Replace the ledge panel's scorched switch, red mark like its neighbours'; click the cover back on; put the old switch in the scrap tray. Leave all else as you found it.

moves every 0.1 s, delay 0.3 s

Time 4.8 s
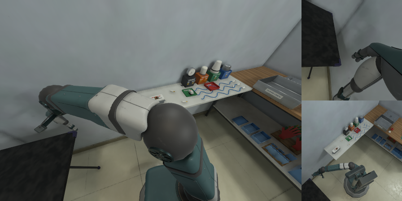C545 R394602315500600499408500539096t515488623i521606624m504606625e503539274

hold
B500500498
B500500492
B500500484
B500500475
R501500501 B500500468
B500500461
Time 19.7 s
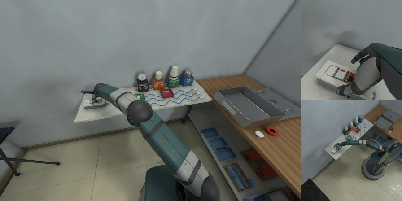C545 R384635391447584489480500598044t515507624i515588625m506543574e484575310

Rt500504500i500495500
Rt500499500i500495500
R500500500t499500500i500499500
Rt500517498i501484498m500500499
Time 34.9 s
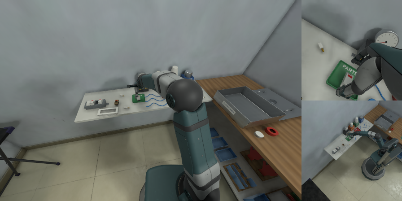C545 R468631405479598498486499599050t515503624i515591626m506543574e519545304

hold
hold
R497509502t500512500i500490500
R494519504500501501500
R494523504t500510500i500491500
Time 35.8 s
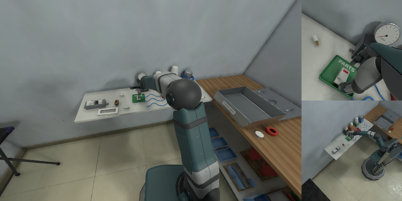C545 R469638407480598497487500599033t515514625i515581626m506543574e518548308

R502504499499508507500t500497500i500503500m500500501
R502502499499511509500
R503502499500512511500t500497500i500504500m500500502
R503501499501513512500
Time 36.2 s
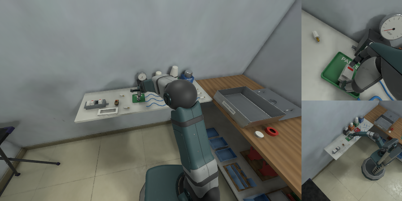C545 R469643407477597498489500599027t515517624i515576625m506544573e517550309

R503500499501513512500t499500500i499500500
R502500499501512512500t500501500i500499500
R502501499502511513500
R502501499503511513500
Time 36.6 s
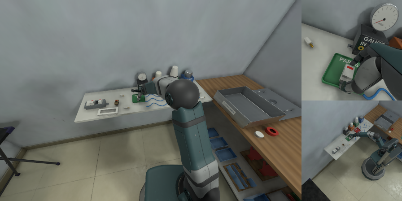C545 R469644407461592504509499600032t515515624i515579625m506543574e519548308

R502502498504510514500
R502502498504510514500
R502502498504509514500
R502502499505508514500
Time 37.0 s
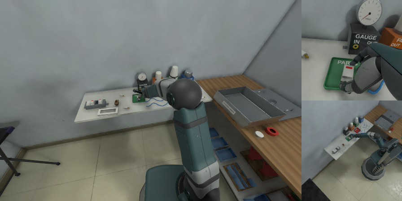C545 R469643407446583515525500597031t515515624i515579625m506543574e519547307

R502502499506507514500
R502502499505506513500
R501502499504504509500
R500500500500500501500
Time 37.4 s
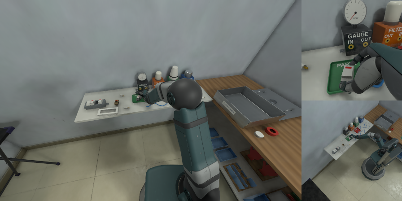C545 R470644407432568528538500593030t515516624i515579625m506543574e519548307

R499498501497496492500
R499497501495494487500
R499498501494492485500
R498498502494491484500
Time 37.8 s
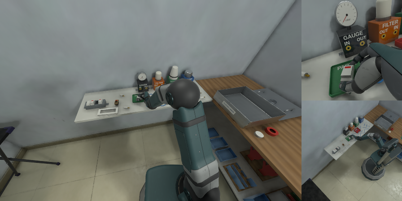C545 R470644407428561533542500591030t515516624i515579625m506543574e519549308

R498497502495490485500
R499498502496491487500
R499498501497492489500
hold
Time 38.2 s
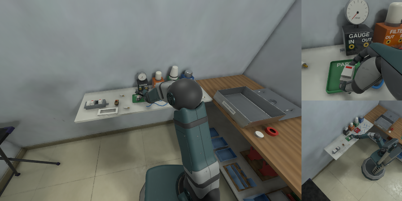C545 R469644407441579519530499596030t515516624i515578625m506543574e519547307

hold
R500500500500500500500
hold
Rt500505500i500495500
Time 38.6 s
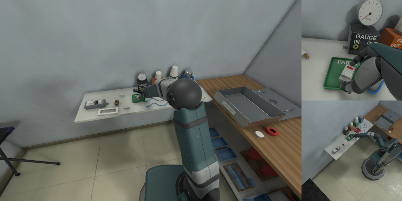C545 R469643407450586511521500598029t515516624i515577625m506543574e519547307

hold
Ri500499500
Ri500496500m500500499
Rt501508499i501491499m500500497
Rt501512498i502486498
R500498500m500500497
R500489500501500500500t501514498i501486497m500500497
R500478500503500501500m500500497
R498466499506499502500m500500497
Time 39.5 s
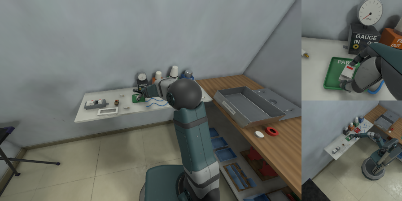C545 R469643407450586511521500598026t515518624i516575626m506543571e519547307

R493461497509499504500m500500497
R478467494510496505500
R462479491510493504500m500500497
R451488491509492504500
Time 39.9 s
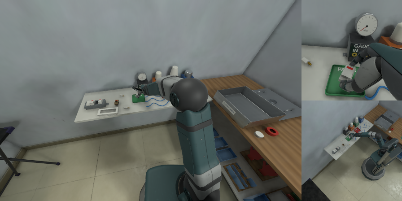C545 R468630407447583517520492598026t515518624i515575625m506544567e521543301

R448492490508491505500
R446495489507491504500m500501498
R445497489505491503500
R445498490502492502500
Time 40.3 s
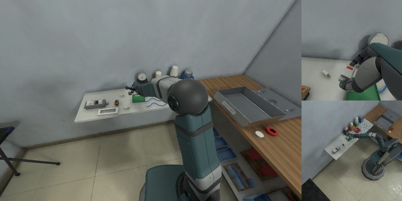C545 R450623403440577522510480598026t515518624i515575625m506544565e517543299

R445500489500492500500
R445503489497492498500
R445505490495492496500
R445506491493493494500
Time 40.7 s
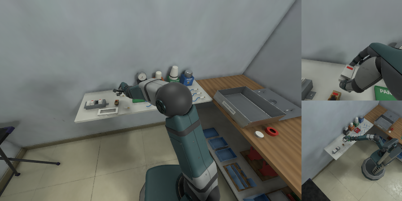C545 R429623400436575518500477597027t515518624i515575625m506545563e510546300

R446508491491493493500
R448508491491493492500
R452508492491494492500
R463506494493496494500
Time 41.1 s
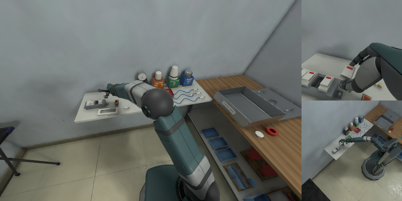C545 R406625395440580504487485598027t515518624i515575625m506545563e500554304

R474503496496497496500
R487500498
hold
hold
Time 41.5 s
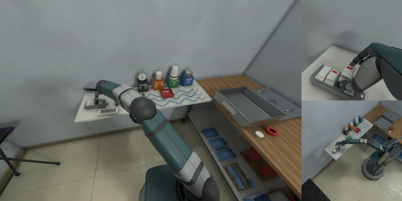C545 R388629392450586490479499598027t515518624i515575625m506545563e486571309

R500499500500500500500
hold
hold
R501509500500501501500
R502518500
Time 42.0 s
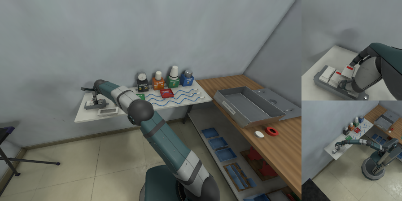C545 R387629392451586489478500598027t515518624i515575625m506545563e485572310

R501521501499501501500
R500518501
R500515500
R500514500
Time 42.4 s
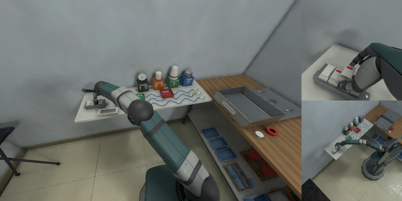C545 R387634392450586489479500598027t515518624i515575625m506545563e485573310

R500509500
hold
hold
hold
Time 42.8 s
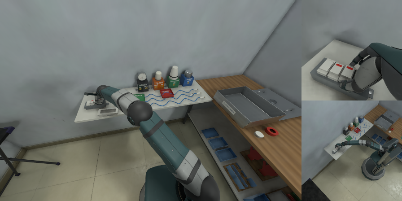C545 R387640392450586489480500598027t515518624i515574625m506545563e484575311

Rt501525494i503477495m500500501
R500501500t503538487i505464487
R500502500t504543484i506460484
R500503500i506459483
R501505500m500500499
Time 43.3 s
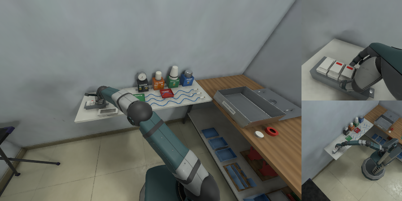C545 R387640392449586489479500598025t515519624i515574625m506545564e484575311

R501507501
R501509501
R501512501
R500514501
R500515501499500499500
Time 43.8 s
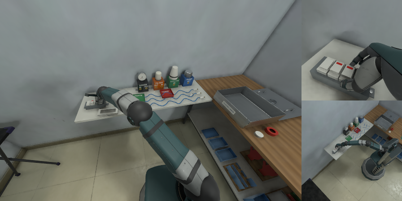C545 R386640392449585490479499598025t515519624i515574625m506545563e484575311

R500512501
R500508501
R500504501
R500502501
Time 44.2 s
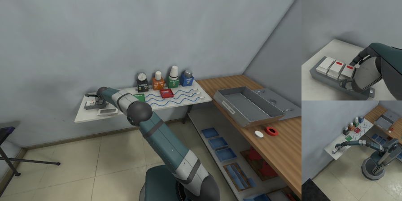C545 R386641392449585490479499598025t516520624i515574625m506545563e483576311

R500501500
hold
hold
R500502501t502522495i503477495
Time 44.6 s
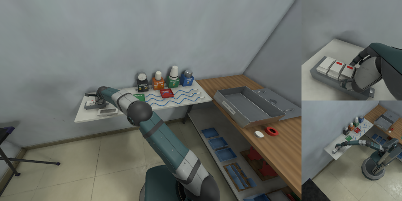C545 R386640392450586489479500598025t516520624i515575625m506545563e484575311

Rt501500500i500499500
Rt500498500i500502500
Rt500496500i500504500
Rt500489500i500510500m500499503
Rt500477499i500524499m500500506
R501500501t500479499m500500506
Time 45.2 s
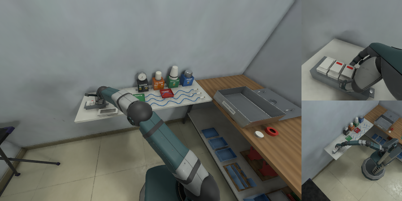C545 R387641392450586489479500598029t516517624i515577625m506545563e484575311

Rt500490499i500508499m500500506
Rt500499500i500498500m500499505
Rt500502501m500500504
R500494500
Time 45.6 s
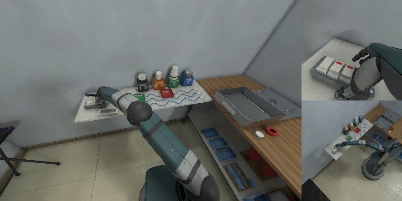C545 R387641392450586489479500598061t516495624i515599625m506544570e484575311

R500485500
R505478496m500500501
R512475491
R523479485500501500500
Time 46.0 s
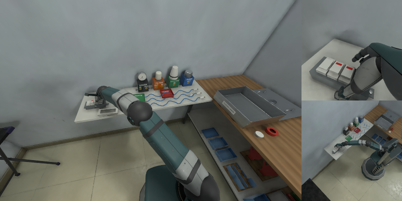C545 R387638392450586489479500598058t515497625i515596625m506544574e484575310

R533490478500502501500
R539498473500502501500
R541500472500502500500
R539500473499502500500
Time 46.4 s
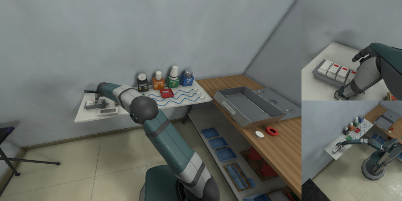C545 R396630386448585490481500598058t515497625i515596625m506544574e492561305

R537501475499502500500
R529505480
R517510488
R507511495500500500500
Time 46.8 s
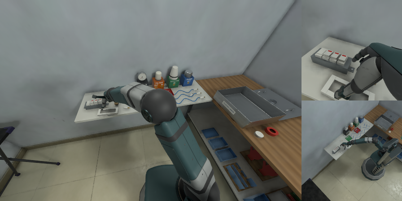C545 R410630376447585491483500599058t515497625i515596625m506544574e500550297

R502506499
hold
hold
R497508503499501500500t500503499i500494500
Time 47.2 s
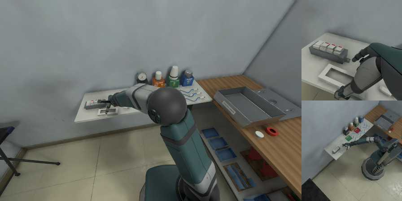C545 R417634371447584492484499599058t515497625i515596625m506544574e505545294

R494516505499501501500
R492522506t500504500i500494500
R492522505500501502500t500506500i500494500
R494520504t500506500i500494500
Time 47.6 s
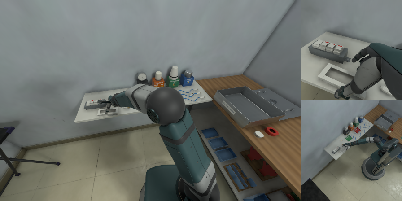C545 R416637372447584492485500599053t516500624i515591625m506544574e503547295

R497518503t500505500i500494500
R499515502t500505500i500494500
R500513501t500505500i500495500
R500507500t500505500i500495500
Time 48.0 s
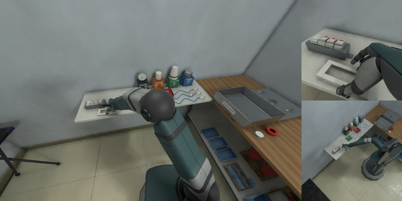C545 R413646374445583492486500599043t516506624i515584625m506544574e499552299

Rt500504500i500495500
Rt499504500
Rt500513499i501487498m500500497
R500499500t501522497i502479496
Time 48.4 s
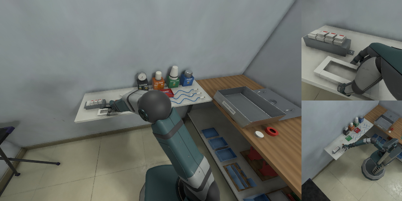C545 R413649374445583492486500599037t516510624i515580625m506544574e498553301

R500490500t501523497i502478496m500500497
R500478500t502524497i503477496m500500497
R500467500m500500497
R496461503m500500497
R484466509500499500500m500500497
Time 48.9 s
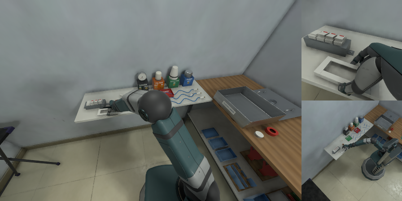C545 R413646374445583492486500599035t515511624i515578625m506544571e499551299

R470476516500498499500
R460488522500497499500t502524496i501477495m500500497
R456496525500497499500
R456499525501497499500m500500497
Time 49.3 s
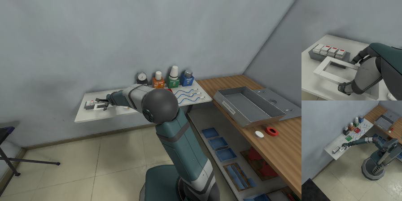C545 R408632377445583492485500599035t515511624i516578625m506544567e498551299

R459501523
R470503517501498500500
R482505511
R492503505
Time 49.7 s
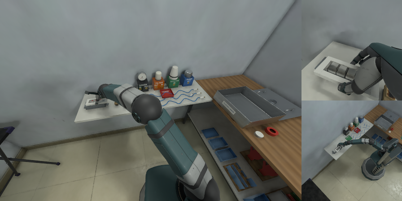C545 R390630387448585489480500598035t516511624i515578625m506544564e487567307

hold
R500500500
hold
R500501501
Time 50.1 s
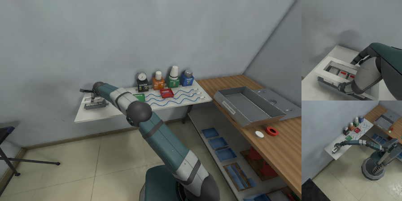C545 R383632391448585489479500598035t516511624i515578625m506544563e484575310

R499503502498500498500
R499506503496499495500
R499507503496499494500
R499507502497499495500
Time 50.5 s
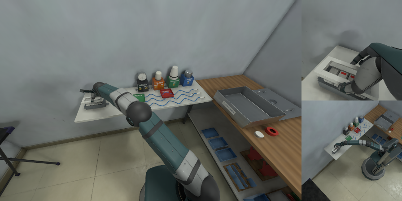C545 R383632391449585488479501598035t516511624i515578625m506544563e483576310

R499507501497499496500
R499509501498500497500
R500507501
R501504500
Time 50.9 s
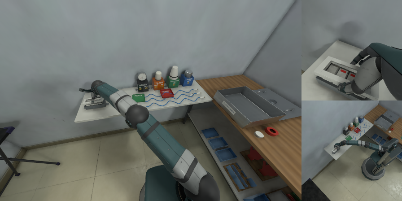C545 R383635392455588484478507597035t516511624i515578625m506544563e481583312

R501501498500500500500
R500502498500500501500
R500502498503500504500
R502503498506500506500
